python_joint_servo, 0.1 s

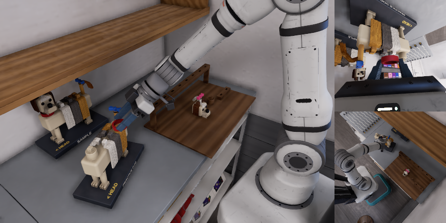R joints -18 10 127 83 32 66, 505 265 228, 35 66 -67, -88 47 1, 45. Torso joints 484. Base. Camera -21 564 699, 58 -56 -60, -71 -71 -2
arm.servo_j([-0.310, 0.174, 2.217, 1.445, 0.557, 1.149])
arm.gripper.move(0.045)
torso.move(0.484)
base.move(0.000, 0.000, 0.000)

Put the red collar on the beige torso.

arm.servo_j([-0.411, 0.238, 2.132, 1.434, 0.564, 1.168])
arm.gripper.move(0.035)
